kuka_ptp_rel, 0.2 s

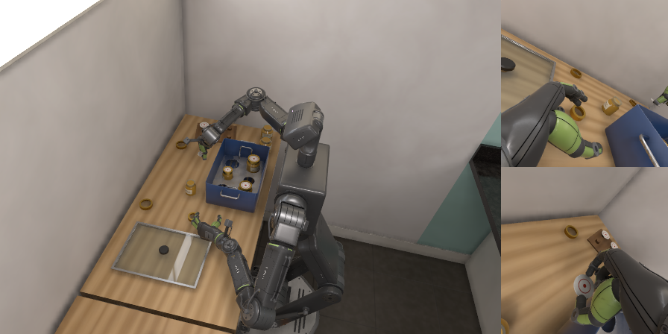R joints 99 43 -107 109 63 -100 126, 489 -260 136, 0 -1 -100, 48 -88 1, 22, tips 17 22 106, 17 72 107, 6 44 65, -10 42 58, -22 41 52. L joints 8 57 -54 130 -31 -23 151, 366 61 86, 19 -93 -30, -98 -20 0, 76, tips 15 -1 124, 24 -92 125, 7 -92 125, -10 -40 66, -22 -39 59. Torso joints 463. Base. Camera 88 1067 1348, 9 -73 -68, -98 -20 9

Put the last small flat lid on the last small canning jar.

R: PTP_REL {A1 -1.37, A2 -7.99, A3 0.68, A4 -3.53, A5 1.98, A6 -1.47, A7 4.29}
R: GRIP(6.3)
L: PTP_REL {A1 -0.29, A2 -0.16, A3 0.14, A4 -0.21, A5 -0.35, A6 0.19, A7 0.12}
SET_torso({t1 1.5})
